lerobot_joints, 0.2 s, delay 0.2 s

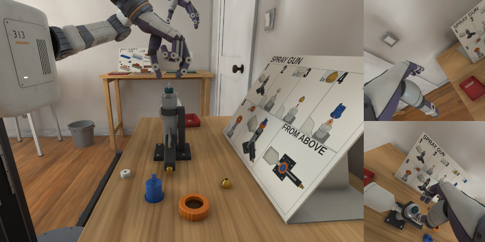R joints 114 33 -95 120 75 -85 88, 490 -60 226, 0 0 -100, 100 0 0, 34, tips 15 22 124, 24 71 125, 6 71 125, -10 40 66, -21 39 59. L joints 114 60 -74 98 84 -96 37, 537 322 378, 0 0 -100, -100 0 0, 96, tips 15 12 123, 21 -106 124, 4 -106 125, -13 -107 122, -28 -104 102. Torso joints 586. Camera 505 -605 276, 3 95 -31, 100 -3 -1
{"right_j1.pos": 114.5, "right_j2.pos": 32.8, "right_j3.pos": -95.0, "right_j4.pos": 119.5, "right_j5.pos": 74.9, "right_j6.pos": -85.2, "right_j7.pos": 87.8, "right_grip.pos": 35, "right_thumb_x.pos": 14.9, "right_thumb_y.pos": 22.4, "right_thumb_z.pos": 124.5, "right_index_x.pos": 23.5, "right_index_y.pos": 71.0, "right_index_z.pos": 125.3, "right_middle_x.pos": 6.0, "right_middle_y.pos": 71.2, "right_middle_z.pos": 125.2, "right_ring_x.pos": -9.6, "right_ring_y.pos": 40.3, "right_ring_z.pos": 66.3, "right_little_x.pos": -21.4, "right_little_y.pos": 38.9, "right_little_z.pos": 59.3, "left_j1.pos": 114.2, "left_j2.pos": 60.1, "left_j3.pos": -73.8, "left_j4.pos": 98.0, "left_j5.pos": 84.4, "left_j6.pos": -95.9, "left_j7.pos": 36.8, "left_grip.pos": 100, "left_thumb_x.pos": 15.1, "left_thumb_y.pos": 12.0, "left_thumb_z.pos": 123.1, "left_index_x.pos": 21.1, "left_index_y.pos": -105.6, "left_index_z.pos": 124.2, "left_middle_x.pos": 4.0, "left_middle_y.pos": -106.2, "left_middle_z.pos": 125.3, "left_ring_x.pos": -12.5, "left_ring_y.pos": -106.9, "left_ring_z.pos": 121.5, "left_little_x.pos": -28.1, "left_little_y.pos": -104.4, "left_little_z.pos": 102.2, "t1.pos": 586.3}

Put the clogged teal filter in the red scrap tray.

{"right_j1.pos": 111.0, "right_j2.pos": 32.5, "right_j3.pos": -97.1, "right_j4.pos": 121.5, "right_j5.pos": 70.1, "right_j6.pos": -83.9, "right_j7.pos": 90.9, "right_grip.pos": 35, "right_thumb_x.pos": 15.0, "right_thumb_y.pos": 22.1, "right_thumb_z.pos": 124.4, "right_index_x.pos": 23.5, "right_index_y.pos": 71.2, "right_index_z.pos": 125.1, "right_middle_x.pos": 6.0, "right_middle_y.pos": 71.4, "right_middle_z.pos": 125.2, "right_ring_x.pos": -9.6, "right_ring_y.pos": 40.3, "right_ring_z.pos": 66.4, "right_little_x.pos": -21.2, "right_little_y.pos": 39.1, "right_little_z.pos": 59.1, "left_j1.pos": 114.2, "left_j2.pos": 60.2, "left_j3.pos": -73.8, "left_j4.pos": 98.1, "left_j5.pos": 84.4, "left_j6.pos": -95.9, "left_j7.pos": 36.8, "left_grip.pos": 100, "left_thumb_x.pos": 15.1, "left_thumb_y.pos": 12.0, "left_thumb_z.pos": 123.1, "left_index_x.pos": 21.1, "left_index_y.pos": -105.6, "left_index_z.pos": 124.2, "left_middle_x.pos": 4.0, "left_middle_y.pos": -106.2, "left_middle_z.pos": 125.3, "left_ring_x.pos": -12.5, "left_ring_y.pos": -106.9, "left_ring_z.pos": 121.5, "left_little_x.pos": -28.1, "left_little_y.pos": -104.4, "left_little_z.pos": 102.2, "t1.pos": 586.4}
